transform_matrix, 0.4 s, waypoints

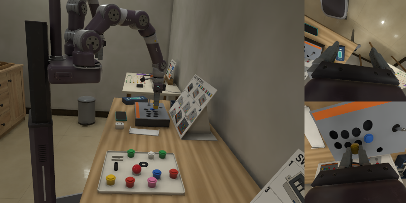R 469 -98 970, 0 -1 -100, 34 94 -1, 23. L 235 373 1169, 0 0 -100, 0 100 0, 94. Base. Camera -138 -1321 1380, 41 87 -28, 91 -41 7
right matrix: -0.941 0.338 -0.005 0.469 0.338 0.941 -0.007 -0.098 0.002 -0.008 -1.000 0.970; gripper: 0.023
left matrix: -1.000 0.000 -0.002 0.235 0.000 1.000 0.001 0.373 0.002 0.001 -1.000 1.169; gripper: 0.094
base: 0.000 0.000 0.000

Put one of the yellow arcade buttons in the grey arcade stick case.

right matrix: -0.942 0.336 0.000 0.473 0.336 0.942 0.001 -0.087 0.001 0.001 -1.000 0.957; gripper: 0.000
left matrix: -1.000 0.000 -0.002 0.235 0.000 1.000 0.000 0.373 0.002 0.000 -1.000 1.169
